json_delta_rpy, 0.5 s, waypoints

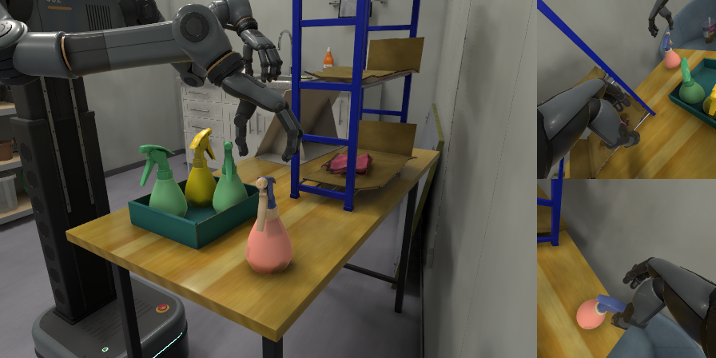R 754 -81 239, 0 0 -100, 91 41 0, 63, tips 17 7 123, 27 87 125, 6 87 125, -16 87 121. L 471 300 325, 5 -2 -100, -96 26 -6, 52, tips 17 -13 123, 27 -81 124, 6 -81 124, -16 -81 121. Base. Camera 1118 -610 413, -53 78 -34, 83 56 -1

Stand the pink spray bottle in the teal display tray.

{"right": {"position": {"x": 5.4, "y": -0.6, "z": -53.6}, "rotation": {"roll": 0.0, "pitch": 0.2, "yaw": -0.9}, "grip": 0.48, "thumb": {"thumb_x": 0.0, "thumb_y": 9.5, "thumb_z": 0.0}, "index": {"index_x": -0.3, "index_y": -6.9, "index_z": 0.0}, "middle": {"middle_x": 0.0, "middle_y": -9.9, "middle_z": 0.0}, "ring": {"ring_x": 0.4, "ring_y": -9.6, "ring_z": 0.0}}, "left": {"position": {"x": 0.3, "y": 0.1, "z": -0.2}, "thumb": {"thumb_x": 0.0, "thumb_y": -0.4, "thumb_z": 0.0}, "index": {"index_x": -0.4, "index_y": 0.6, "index_z": -0.2}, "middle": {"middle_x": 0.0, "middle_y": 0.0, "middle_z": -0.1}, "ring": {"ring_x": 0.2, "ring_y": 0.0, "ring_z": 0.0}}}
